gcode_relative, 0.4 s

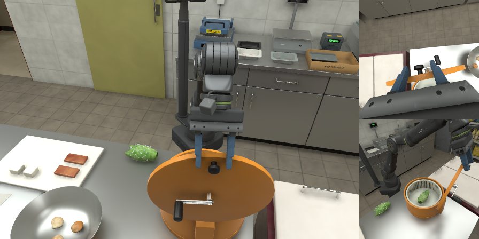R 598 -407 507, 40 -29 -87, -58 -81 0, 56. Camera 924 -699 951, -68 42 -60, 53 85 0

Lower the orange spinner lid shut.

G91 G1 X-27.6 Y20.0 Z-9.8 A5.0 B6.8 C0.2 S55.9
